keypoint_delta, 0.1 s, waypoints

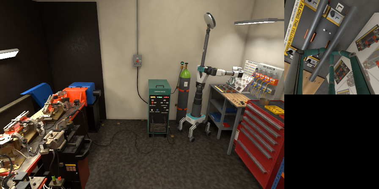R 1610 891 2775, 0 100 -1, 100 0 -2, 13, tips 0 -29 198, 4 3 199, -4 3 199. Base. Camera 1830, 0 36 93, 100 0 0

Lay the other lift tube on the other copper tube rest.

R499501503489501502515500501t500521495i474485486m525485486 B500500500
